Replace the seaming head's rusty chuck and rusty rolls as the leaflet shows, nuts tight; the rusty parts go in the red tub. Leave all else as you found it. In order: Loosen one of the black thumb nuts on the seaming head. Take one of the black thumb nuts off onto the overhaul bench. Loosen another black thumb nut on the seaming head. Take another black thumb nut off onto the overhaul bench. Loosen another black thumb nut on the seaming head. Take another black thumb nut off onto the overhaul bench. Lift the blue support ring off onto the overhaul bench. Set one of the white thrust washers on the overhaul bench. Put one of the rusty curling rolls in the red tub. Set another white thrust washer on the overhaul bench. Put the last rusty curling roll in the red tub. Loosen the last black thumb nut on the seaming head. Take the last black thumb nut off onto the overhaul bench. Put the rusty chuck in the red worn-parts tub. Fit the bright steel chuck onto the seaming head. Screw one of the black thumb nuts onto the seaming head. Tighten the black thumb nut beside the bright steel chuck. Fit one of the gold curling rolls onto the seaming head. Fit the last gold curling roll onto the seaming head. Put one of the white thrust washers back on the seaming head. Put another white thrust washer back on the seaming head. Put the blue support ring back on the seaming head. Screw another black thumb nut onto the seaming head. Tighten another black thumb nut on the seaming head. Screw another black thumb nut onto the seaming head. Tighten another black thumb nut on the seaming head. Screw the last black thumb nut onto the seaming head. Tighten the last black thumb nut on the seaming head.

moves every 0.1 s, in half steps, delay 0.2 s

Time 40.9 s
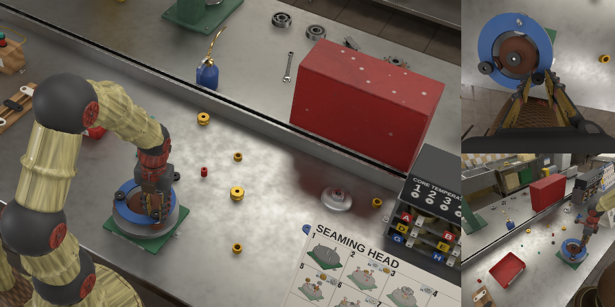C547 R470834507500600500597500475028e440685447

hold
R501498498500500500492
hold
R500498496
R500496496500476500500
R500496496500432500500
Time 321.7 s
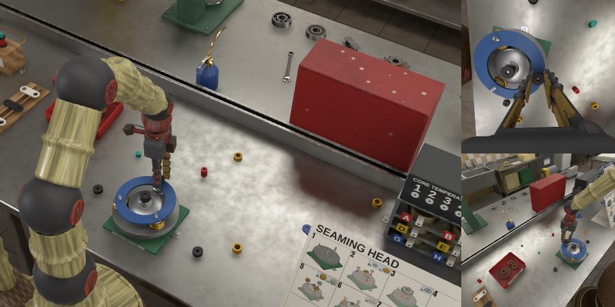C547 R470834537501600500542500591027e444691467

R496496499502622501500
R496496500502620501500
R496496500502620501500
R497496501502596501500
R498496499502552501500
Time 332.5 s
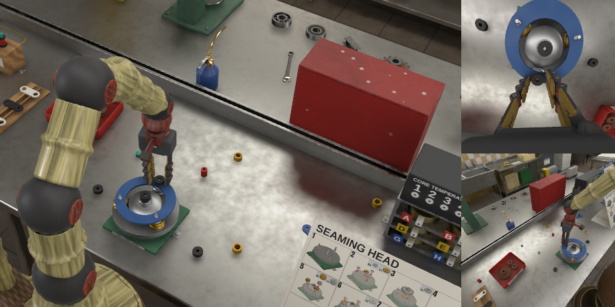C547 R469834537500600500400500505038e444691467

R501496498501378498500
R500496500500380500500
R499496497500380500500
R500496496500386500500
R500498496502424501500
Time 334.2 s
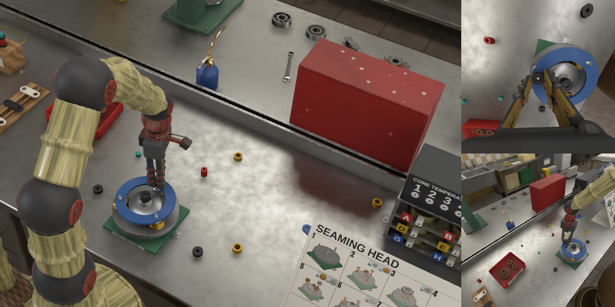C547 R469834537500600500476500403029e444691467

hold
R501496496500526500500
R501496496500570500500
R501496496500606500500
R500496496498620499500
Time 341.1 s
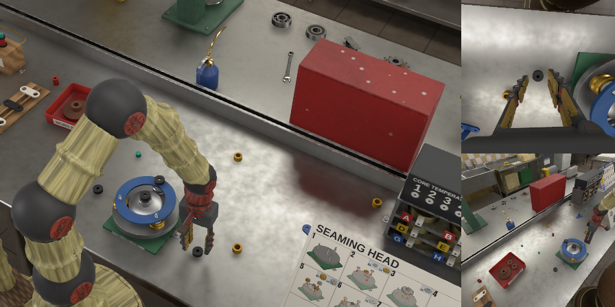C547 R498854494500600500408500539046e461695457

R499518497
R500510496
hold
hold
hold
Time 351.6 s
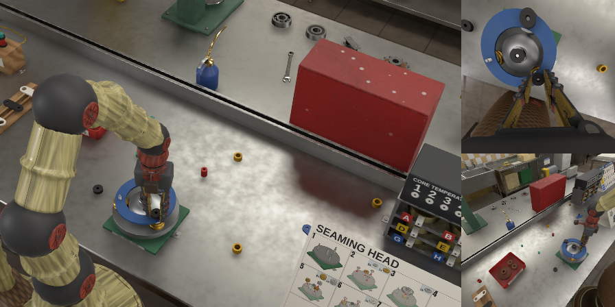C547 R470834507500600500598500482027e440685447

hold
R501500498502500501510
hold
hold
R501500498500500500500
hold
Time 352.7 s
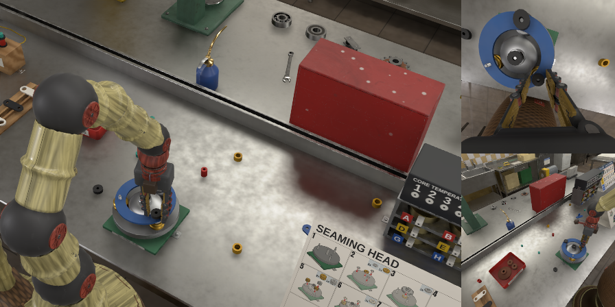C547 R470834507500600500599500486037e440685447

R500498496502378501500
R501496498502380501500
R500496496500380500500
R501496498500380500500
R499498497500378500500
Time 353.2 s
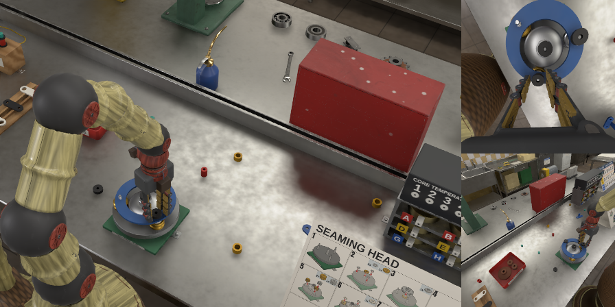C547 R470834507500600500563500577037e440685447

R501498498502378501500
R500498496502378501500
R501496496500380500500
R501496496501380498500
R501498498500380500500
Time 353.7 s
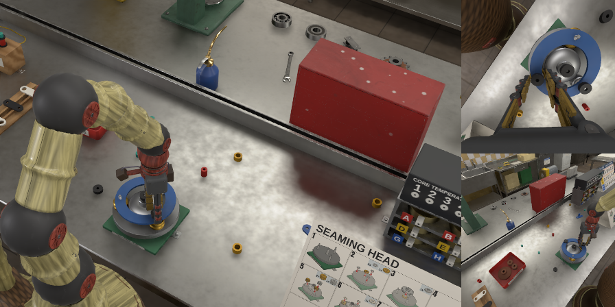C547 R470834507500600500455500589037e440685447

R499498497500378500500
R499498497500378500500
R499496497502380501500
R500496496502380501500
R501496496502380501500
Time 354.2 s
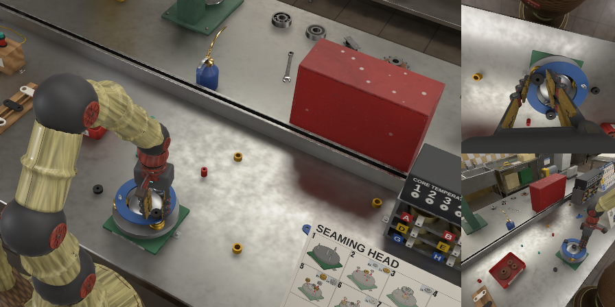C547 R470834507500600500401500516037e440685447

R501498496501378498500
R501498498501378498500
R499498497501378498500
R499496497500380500500
R501496498500380500500
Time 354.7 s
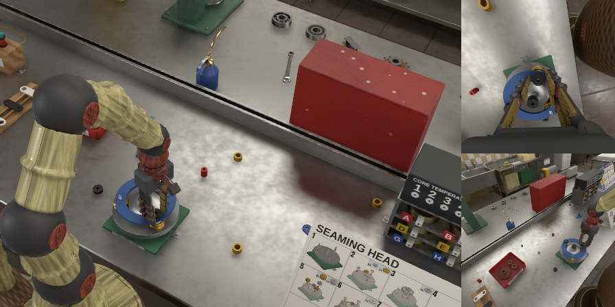C547 R470834507500600500437500422037e440685447

R501496498502404501500
R499498497502448501500
R500498496
hold
hold
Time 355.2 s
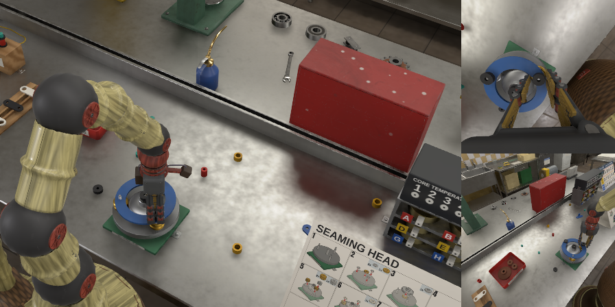C547 R469834507500600500507500400037e440685447

R501496498500500500482
hold
hold
hold
hold
hold
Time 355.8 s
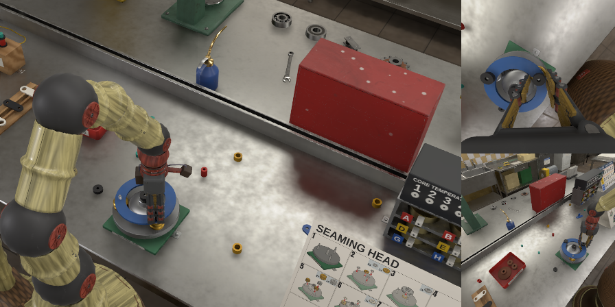C547 R470834507500600500507500400033e440685447

hold
hold
R501498498500508500500
R499498497500548500500
R499498497500590500500
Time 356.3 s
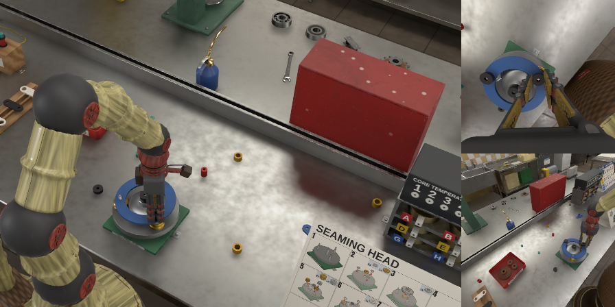C547 R470834507500600500507500400027e440685447

R499498497500616500500
R499498497500622500500
R499498497500622500500
R499496497499622502500
R499496497499622502500
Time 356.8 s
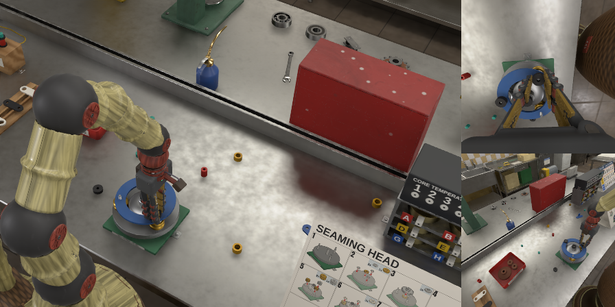C547 R470834507500600501432501427027e440685447

R498496499499622502500
R498496499499622502500
R498496499499622502500
R498496499499622502500
R498496499500622500500
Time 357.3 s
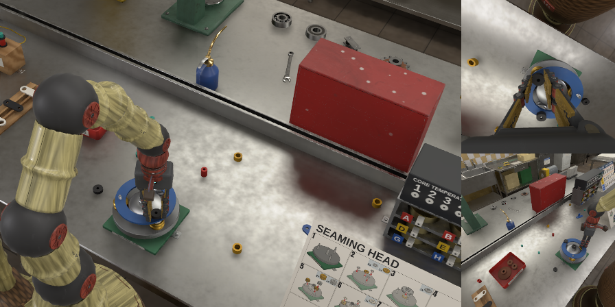C547 R470834507500600500403500523027e440685447

R498496499502622501500
R498496499502622501500
R498496499500620500500
R499496502500622500500
R499496502500622500500
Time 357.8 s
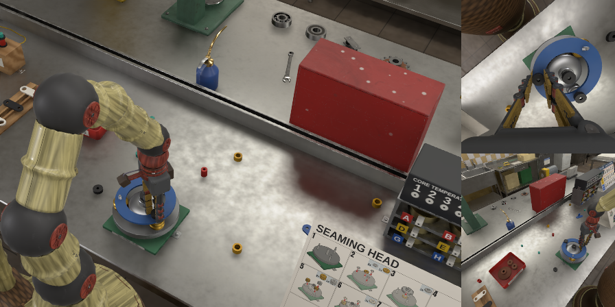C547 R470835506500600500461500592027e440685447

R499496502500622500500
R499496502500622500500
R500496500500622500500
R500496500500622500500
R500496500500622500500
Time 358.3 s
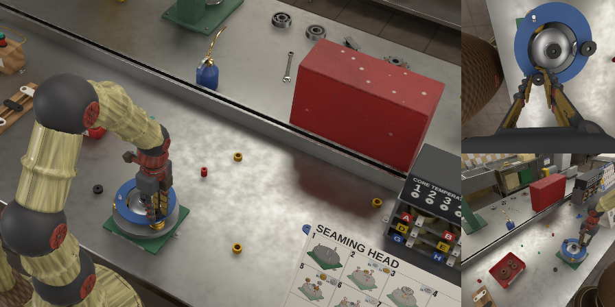C547 R470835506500600500560500580027e441685447

R500496500500622500500
R500496500500614500500
R500496500500574500500
R500496500500532500500
hold
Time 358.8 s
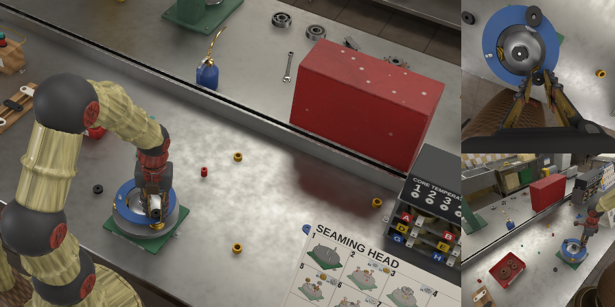C547 R469835507500600500599500489027e440685447

hold
R501496498500500500511
hold
hold
hold
hold
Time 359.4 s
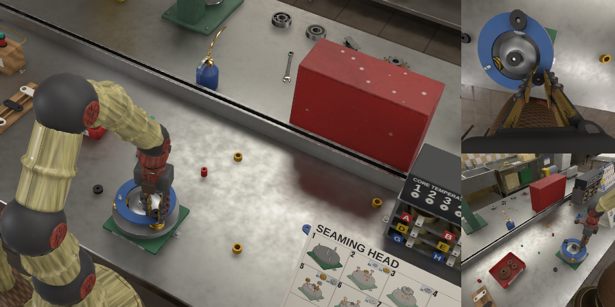C547 R469835507500600500597500475028e441685447

R501496498
R499496497500492500500
R499496497500454500500
R500498496502410501500
R501498496502384501500
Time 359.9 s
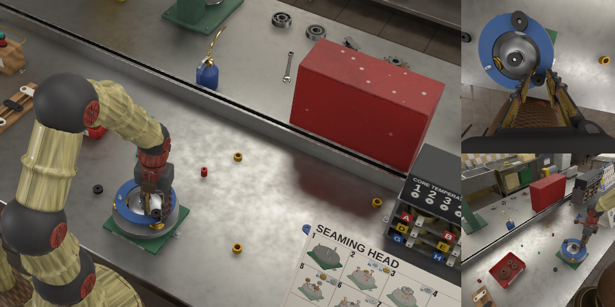C547 R469834507500600500599500486038e440685447

R501498496500378500500
R501496498500378500500
R499496497500380500500
R500496496502380501500
R500498496502378501500
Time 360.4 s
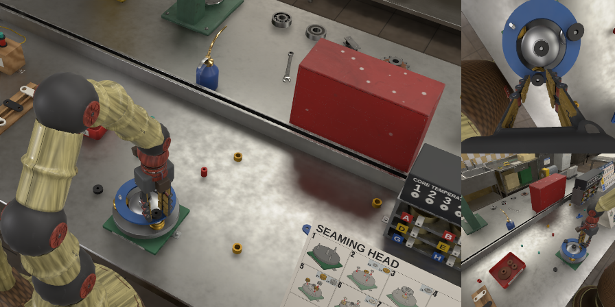C547 R470834507500600500563500577038e441685447

R501498496500378500500
R501498498501380498500
R501496498500380500500
R499496497500380500500
R501496498500378500500
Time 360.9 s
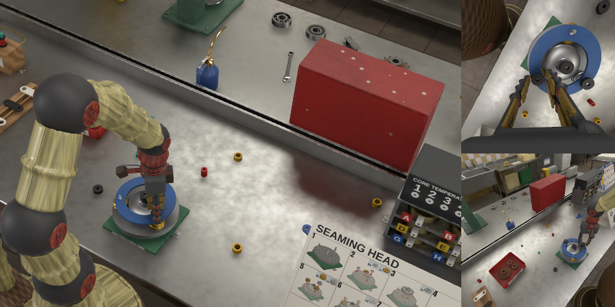C547 R470834507500600500465500594038e440685447

R500498496502378501500
R500498496502380501500
R500498496500380500500
R501496498501378498500
R501496498500378500500
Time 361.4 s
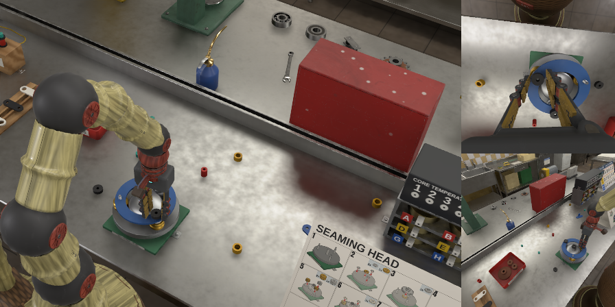C547 R470834507500600500401500516038e440685447

R499498497502380501500
R499498497500380500500
R500498496501378498500
R501496498501378498500
R501496496502380501500
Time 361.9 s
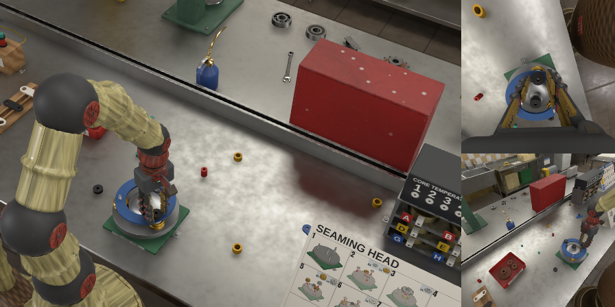C547 R470834507500600500437500422038e440685447

R501496498502388501500
R501498498500426500500
R499498497500468500500
hold
hold
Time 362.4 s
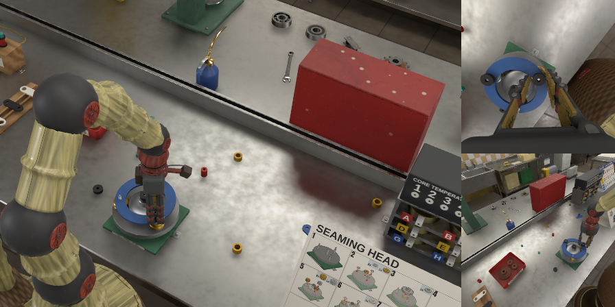C547 R470834507500600500507500400038e441685447

hold
R501496496500500500482
hold
hold
R499498497
hold
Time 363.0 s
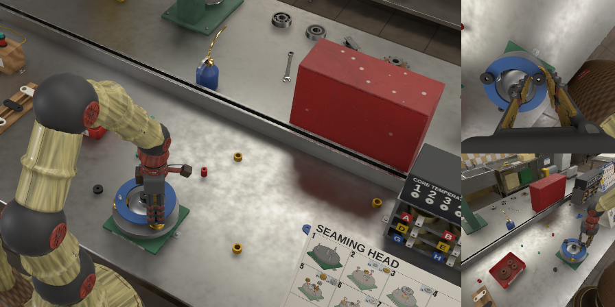C547 R470834507500600500507500400035e441685447

hold
hold
hold
R500498500500500500492
hold
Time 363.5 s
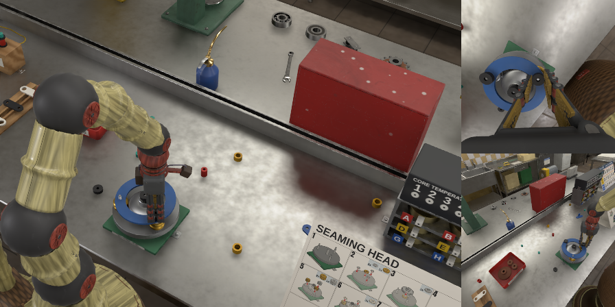C547 R470834507500600500507500400027e441685447

R500498500500526500500
R500498500500570500500
R500498500500606500500
R500498500500620500500
R500498500500622500500
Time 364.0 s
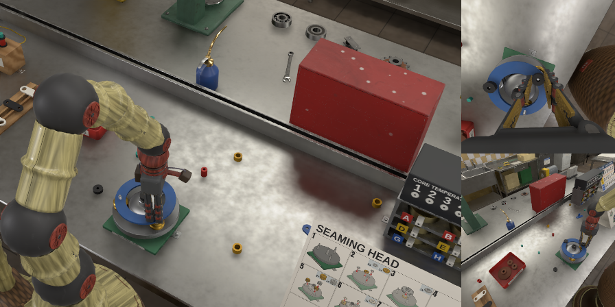C547 R470834507500600500468500405027e441685447

R500498500500622500500
R500498500500622500500
R500496500500624500500
R500496500500624500500
R500496500500622500500
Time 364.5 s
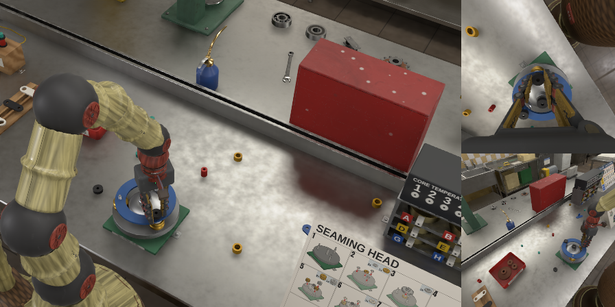C547 R470834507500600500402500480027e440685447

R500496500500622500500
R500496500500622500500
R500496500499624502500
R500496500499624502500
R500496500499622502500
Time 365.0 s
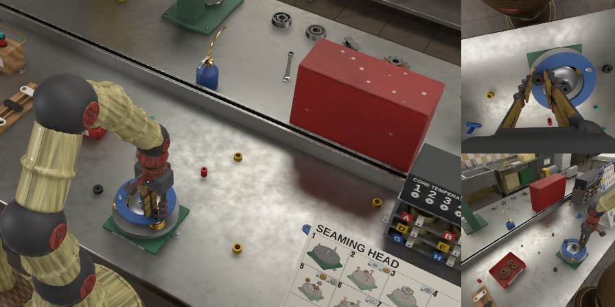C547 R470834507500600500434500575027e440685447

R500496500500622500500
R500496500500622500500
R500496500500624500500
R500496500500624500500
R500496500500622500500
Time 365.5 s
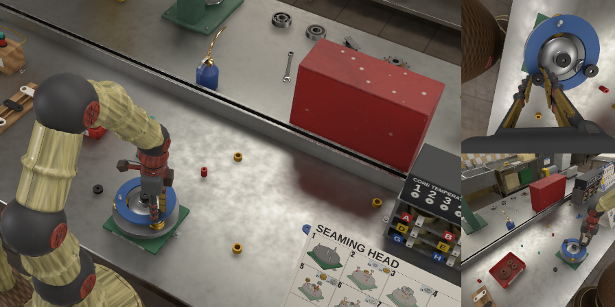C547 R470835507500600500522500598027e441685447

R500496500500622500500
R500496500500622500500
R500496500500624500500
R500496500500624500500
R500496500500598500500
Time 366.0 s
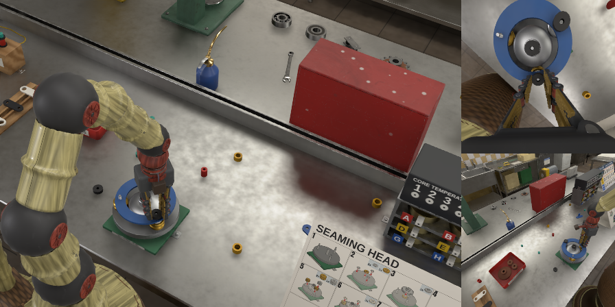C547 R470835507500600500598500520027e441685447

R500496500500552500500
hold
R500496500500504500500
hold
hold
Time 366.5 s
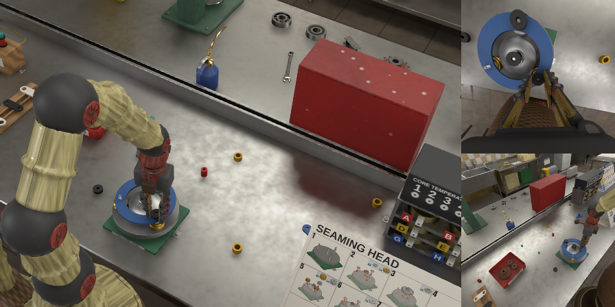C547 R470835507500600500597500476027e441685447

R500496500500500500511
hold
hold
hold
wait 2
R500496496502492501500
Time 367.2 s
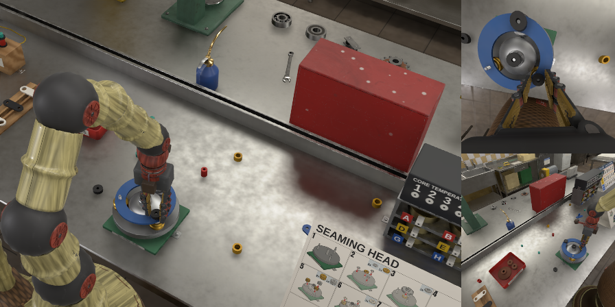C547 R470835507500600500597500476036e441685447

R500496496502454501500
R500496496500410500500
R501498498500384500500
R501498498500380500500
R501498498500380500500
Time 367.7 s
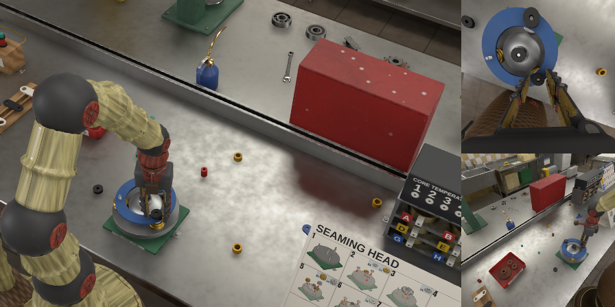C547 R470834507500600500599500516038e440685447

R500496496500378500500
R500496496500378500500
R500496496502380501500
R501498498502380501500
R501498498500380500500
